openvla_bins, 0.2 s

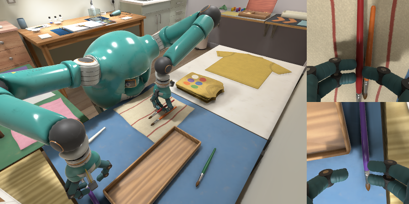R -185 255 515, 1 78 63, -76 41 -50, 27, tips 0 -23 129, 12 22 130, -12 22 130. L 40 37 819, 0 78 63, 71 44 -55, 7, tips 0 14 129, 12 -10 130, -12 -9 130. Base. Camera 576, -1 -78 -63

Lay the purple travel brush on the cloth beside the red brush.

122 144 129 127 124 123 56 128 128 128 128 128 128 128 128 128 128 128 128 128 128 128 0 128 128 128 128 128 128 128 128 128 128 128 128
